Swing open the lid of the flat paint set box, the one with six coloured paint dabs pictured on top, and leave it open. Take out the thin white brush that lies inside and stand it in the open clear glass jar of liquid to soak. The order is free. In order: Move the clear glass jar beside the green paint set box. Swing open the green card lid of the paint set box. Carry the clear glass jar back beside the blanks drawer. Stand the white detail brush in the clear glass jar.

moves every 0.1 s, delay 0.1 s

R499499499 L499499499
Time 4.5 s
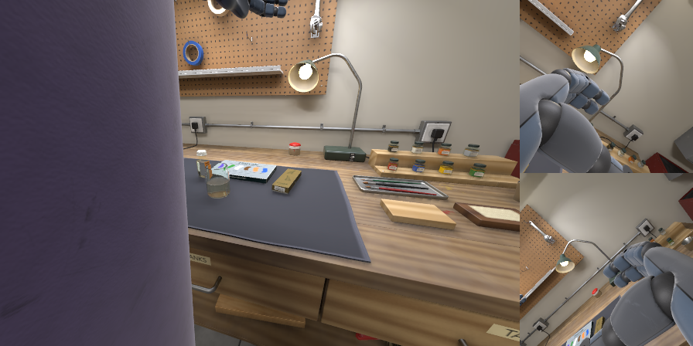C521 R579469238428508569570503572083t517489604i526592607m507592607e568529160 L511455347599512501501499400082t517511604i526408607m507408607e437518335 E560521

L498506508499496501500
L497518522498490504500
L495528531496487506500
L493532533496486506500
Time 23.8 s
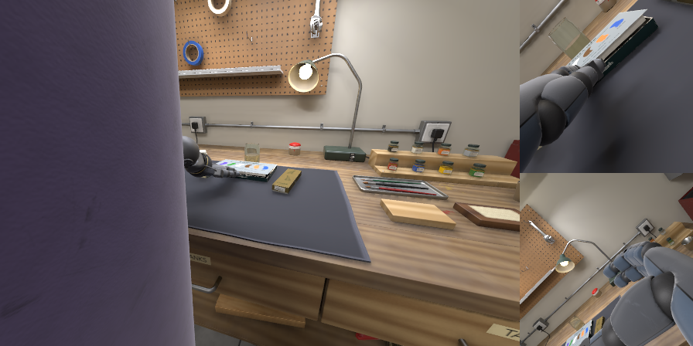C521 R579468238428508569570503572083t517489604i526592607m507592607e568529160 L470563376506599516470517406025t552412563i526371585m507371585e395520309 E560521

L501490503i500499498
L501489502
L501489502
L500493501i500499499
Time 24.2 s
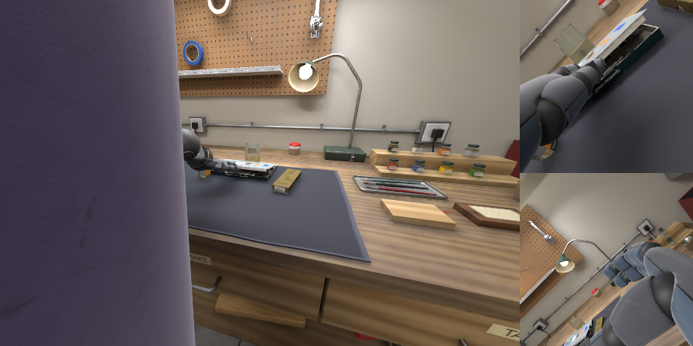C521 R579468238428508569570503572083t517489604i526592607m507592607e568529160 L471559377506599516470517406026t552412563i526370584m507370584e395519310 E560521

hold
Lm500501501
Lm500500501
L499497499
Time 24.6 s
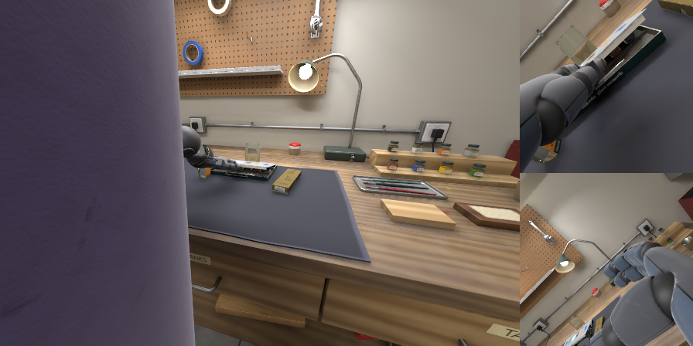C521 R579468238428508569570503572083t517489604i526592607m507592607e568529160 L471559378506599516470517406026t552412563i526370585m507370585e395519311 E560521

L500493500
L501488501
L501483503m500500499e500491508
L501481504m500501500e500489510
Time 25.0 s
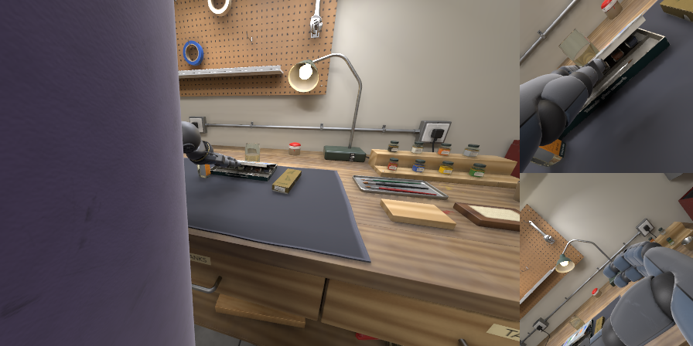C521 R579468238428508569570503572083t517489604i526592607m507592607e568529160 L471554379506599516470517406026t552412563i526370584m507370584e395516312 E560521

L501481505i500501500
L501482506
L502482507
L503482508
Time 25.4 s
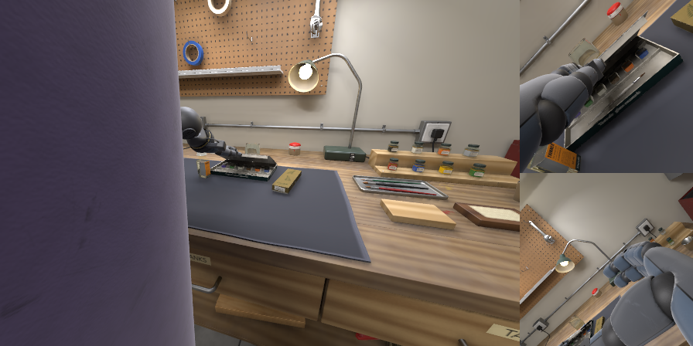C521 R579469238428508569570503572083t517489604i526592607m507592607e568529160 L472547382506599516470517406025t552412563i526371585m507371585e396513316 E560521

L503482509i500499500m500499500
L503482510
L502484510
L502486508
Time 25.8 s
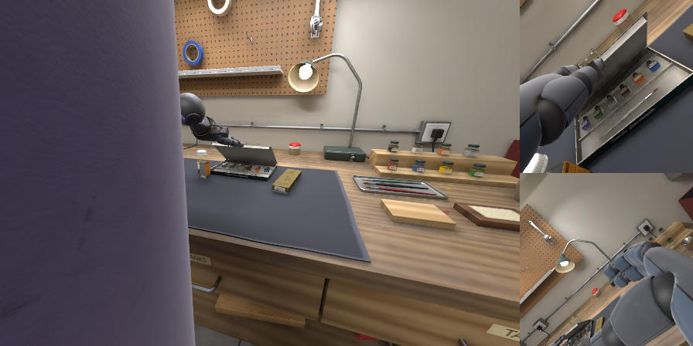C521 R579469238428508569570503572083t517489604i526592607m507592607e568529160 L474540386505599516470517406026t552412563i526370585m507370585e398510320 E560521

L500492501
L498497493
L495497484
L493494479
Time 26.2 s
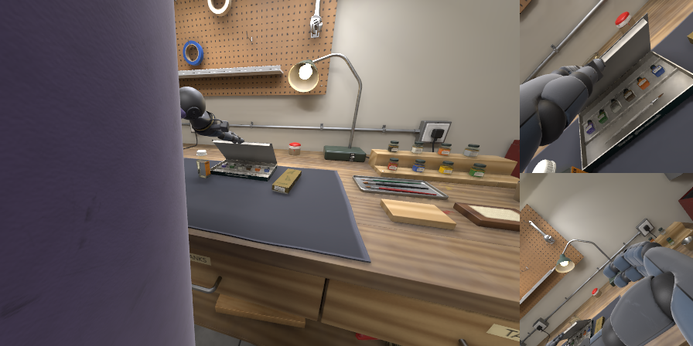C521 R579469238428508569570503572083t517489604i526592607m507592607e568529160 L473538384506599516470517406026t552412563i526370585m507370585e397511319 E560521

L495495485
L498498494
hold
hold
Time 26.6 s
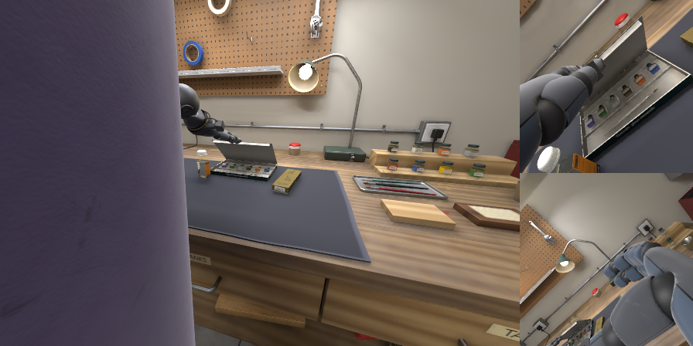C521 R579469238428508569570503572083t517489604i526592607m507592607e568529160 L472538381505599516470517406026t552412563i526370585m507370585e396512317 E560521

Lt501500500
Lt510508504i500505505m500505505
Lt519529518i500516514m500515513
Lt510553533i500525518m500529519
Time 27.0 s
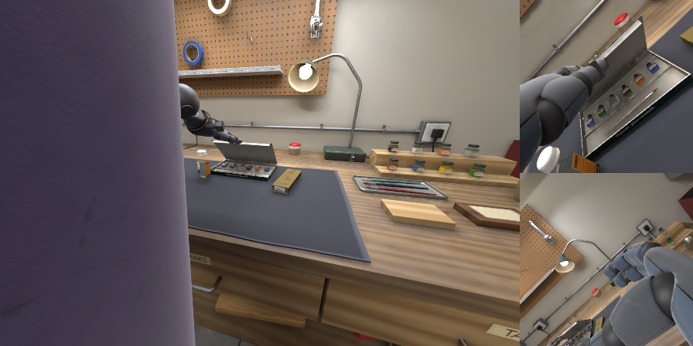C521 R579469238428508569570503572083t517489604i526592607m507592607e568529160 L472538381505599516470517406029t562421568i526376591m507376591e396512317 E560521

Lt481573538i500531516m500529515
Lt452570527i500523509m500521509
Lt454550510m500513503
Lt474527499
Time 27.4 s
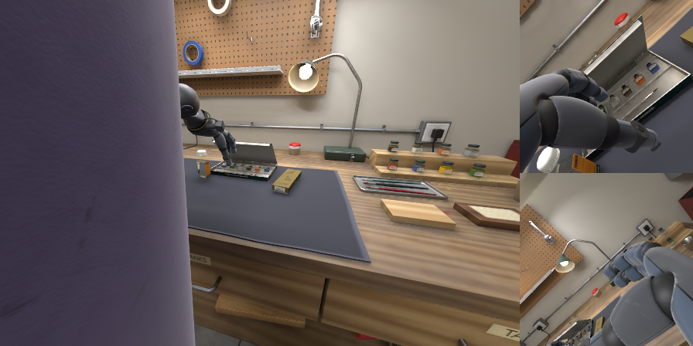C521 R579469238428508569570503572083t517489604i526592607m507592607e568529160 L472538381505599516470517406081t525503607i526407606m507407606e396512317 E560521

Lt489512497m500502500
L500495500501499499500t494505498
L501479505501494496500e504494508
L503463511500488493500e509490516
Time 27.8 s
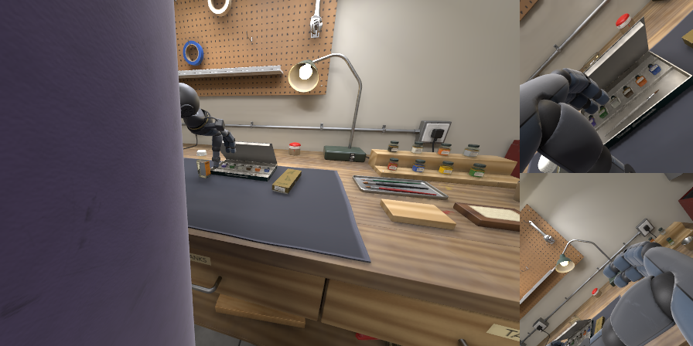C521 R579469238428508569570503572083t517489604i526592607m507592607e568529160 L472534382507598517474518405082t518511604i526408606m507408606e396511318 E560521

L504457515500486491500e513489520
R500499498 L505460518500485490500e514488520
L506469521500485490500e514485520
L507477524500485491500
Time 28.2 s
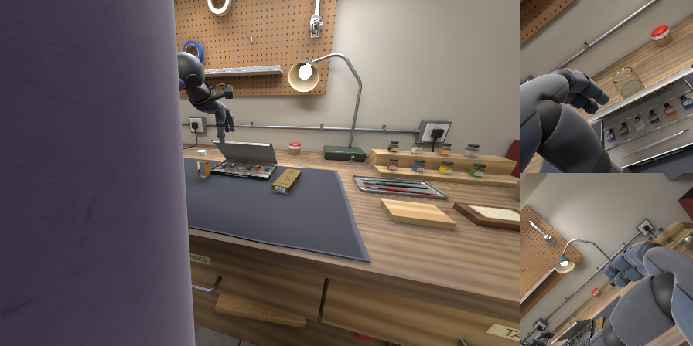C521 R579468238428508569570503572083t517489604i526592607m507592607e568529160 L475518390517597519498520402082t517511604i526408606m507408606e402506326 E560521

L508487527500485491500
L509492530500485490500
L509495531500485490500
L509495531501486491500
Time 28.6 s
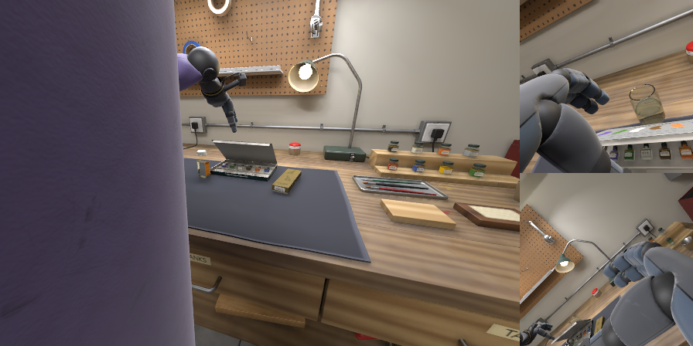C521 R579469238428508569570503572083t517489604i526592607m507592607e568529160 L479515404526594523523517404082t517511604i526408606m507408606e409497334 E560521

L508497528501487492500
L508500525501489492500
L506502524501490493500
L504503523501492495500e525427511
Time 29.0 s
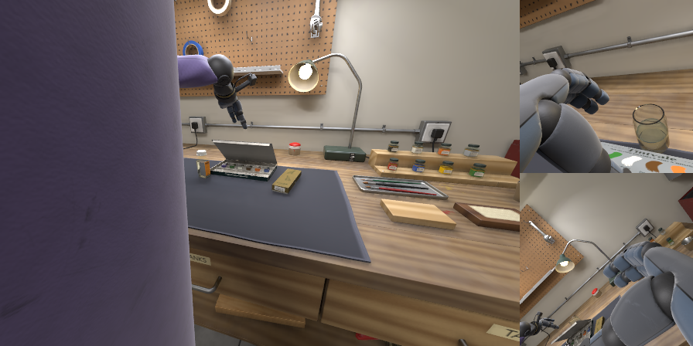C521 R579469238428508569570503572083t517489604i526592607m507592607e568529160 L484516416532590529541514410082t517511604i526408606m507408606e415477341 E560521

L504504522500494496500e532444507
L507509520499496497500e539465508
L508512524500496497500e544476507
L509517528500495496500e554486508
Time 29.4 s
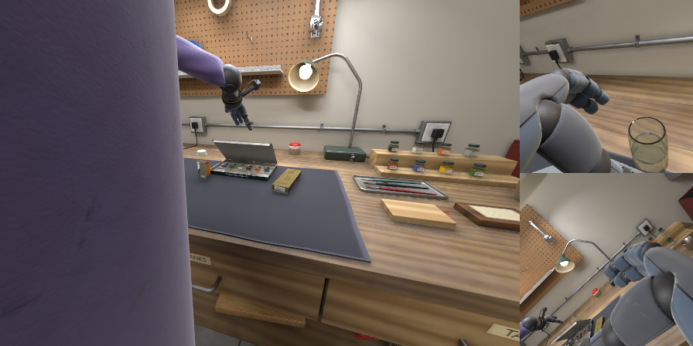C521 R579468238428508569570503572083t517489604i526592607m507592607e568529160 L486520427534589531549512414082t517511604i526408606m507408606e430459344 E560521

L509522530500495497500e559499507
L509524528501497498500e557513506
L508523524e547524504
L505513514500500499500e529520502
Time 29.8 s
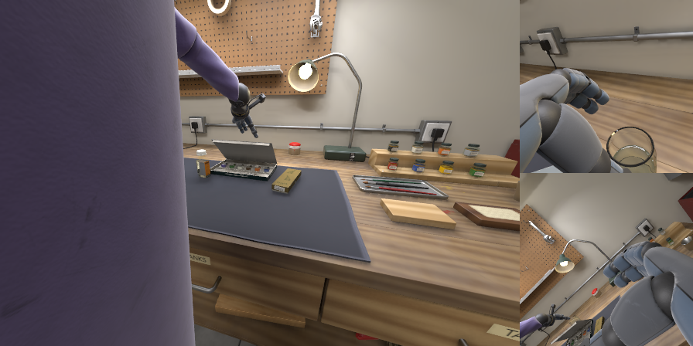C521 R579468238428508569570503572083t517489604i526592607m507592607e568529160 L489531440535588533554510416082t517511604i526408606m507408606e453463346 E560521

Le510508500
hold
hold
L499499498
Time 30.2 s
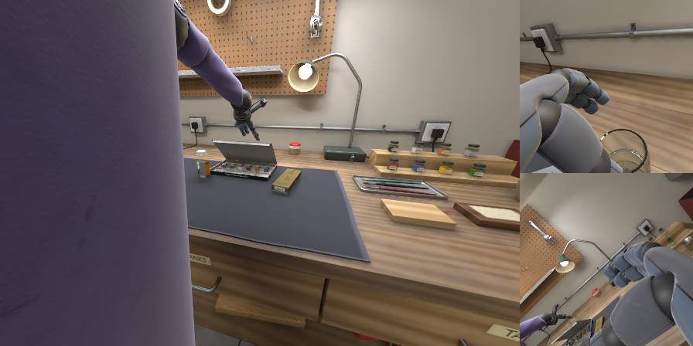C521 R579468238428508569570503572083t517489604i526592607m507592607e568529160 L490532442536588533554509416082t517511604i526408606m507408606e455465346 E560521

hold
hold
hold
hold
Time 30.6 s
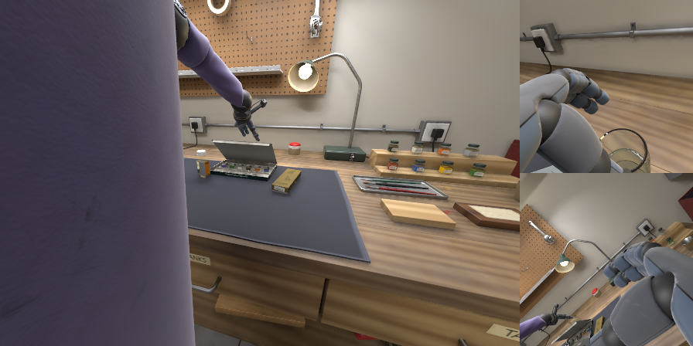C521 R579468238428508569570503572083t517489604i526592607m507592607e568529160 L490532442535588533554510416082t517511604i526408606m507408606e455465346 E560521

hold
hold
hold
hold
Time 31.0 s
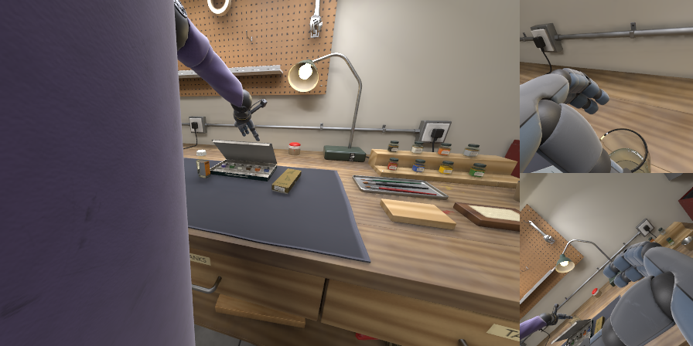C521 R579468238428508569570503572083t517489604i526592607m507592607e568529160 L490532442535588533554510416082t517511604i526408606m507408606e455465346 E560521

hold
hold
hold
hold
